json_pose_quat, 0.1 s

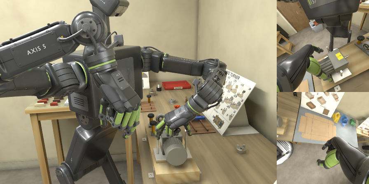R 386 -301 1169, -33 -10 -94, 90 27 -34, 26, tips 15 18 124, 15 75 126, 7 44 74, -10 40 66, -22 39 60. L 317 48 986, -20 22 -96, 75 67 0, 96, tips 15 11 123, 23 -102 125, 6 -106 125, -10 -40 71, -22 -38 65. Base. Camera 763 -639 1407, -64 71 -29, 75 65 -5
{"right": {"position": [0.386, -0.301, 1.169], "rotation": [0.102, -0.587, -0.791, 0.140], "gripper": 0.026, "thumb": [0.015, 0.018, 0.124], "index": [0.015, 0.075, 0.126], "middle": [0.007, 0.044, 0.074], "ring": [-0.010, 0.040, 0.066], "little": [-0.022, 0.039, 0.060]}, "left": {"position": [0.317, 0.048, 0.986], "rotation": [0.136, -0.404, -0.903, -0.060], "gripper": 0.096, "thumb": [0.015, 0.011, 0.123], "index": [0.023, -0.102, 0.125], "middle": [0.006, -0.106, 0.125], "ring": [-0.010, -0.040, 0.071], "little": [-0.022, -0.038, 0.065]}, "base": [0.000, 0.000, 0.000]}

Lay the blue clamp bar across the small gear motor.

{"right": {"thumb": [0.015, 0.019, 0.124], "middle": [0.007, 0.044, 0.073], "ring": [-0.010, 0.040, 0.065], "little": [-0.021, 0.039, 0.060]}, "left": {"thumb": [0.015, 0.012, 0.123], "index": [0.023, -0.106, 0.124], "ring": [-0.010, -0.040, 0.066], "little": [-0.021, -0.038, 0.060]}}
